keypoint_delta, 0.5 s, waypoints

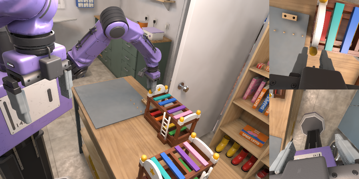R -166 249 306, 0 100 0, -50 0 -87, 94. L 154 551 893, 13 99 7, 52 0 -85, 30. Base. Camera 793, 5 54 84, 100 -10 0

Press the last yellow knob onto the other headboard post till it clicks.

R498500499500500501500500501 L499512499502501497497501504 B500500500
